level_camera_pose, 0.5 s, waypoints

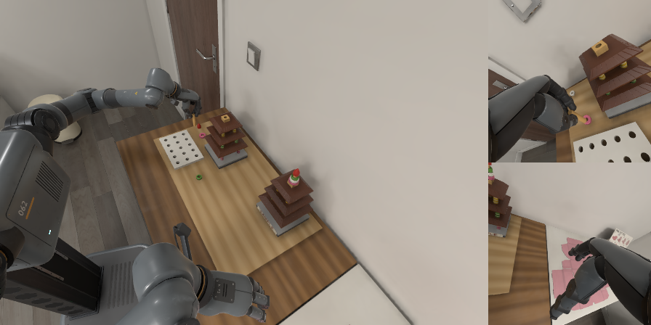R 6 570 104, 0 100 -1, 100 -1 -6, 96, tips 17 -13 122, 29 106 123, 6 107 125, -18 107 121. L -184 671 813, 1 100 2, -75 2 -66, 5, tips 16 -35 123, 24 -58 124, 6 -54 124, -13 -41 61. Base. Camera 1664, 4 77 64, 100 -5 0
R502642276500600499600499494096t500500500i500500500m500500500r500500500 L454668453501600502425502434005t500500500i500500500m500500500r500500500 B500500500

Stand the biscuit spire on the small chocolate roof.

L482637444501600501422502438000t500497499i500502500r500500501
